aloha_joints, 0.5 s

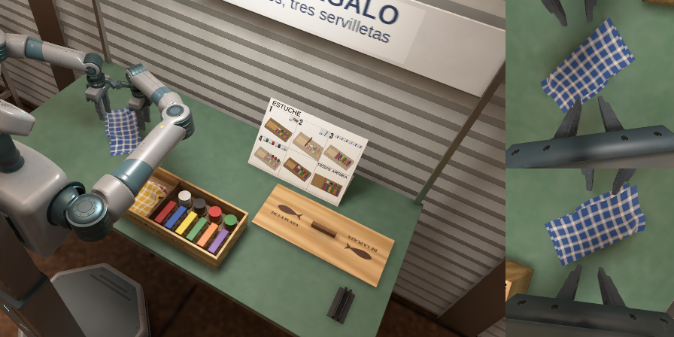R joints 93 3 -98 72 95 -84 -36, 654 75 83, 0 0 -100, 97 26 0, 40. L joints 106 42 -116 104 98 -73 -17, 606 251 83, 1 0 -100, -97 -26 -1, 40. Torso joints 693. Base. Camera -308 -882 1390, 59 26 -77, 49 -87 8
[1.855, 0.733, -2.026, 1.808, 1.709, -1.268, -0.299, 0.31, 1.629, 0.047, -1.710, 1.261, 1.665, -1.459, -0.629, 0.31, 0.693, 0.000, 0.000, 0.000]

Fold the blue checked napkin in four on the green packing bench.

[1.858, 0.735, -2.051, 1.909, 1.682, -1.236, 0.171, 0.31, 1.599, -0.064, -1.704, 1.107, 1.653, -1.455, -1.043, 0.31, 0.694, 0.000, 0.000, 0.000]
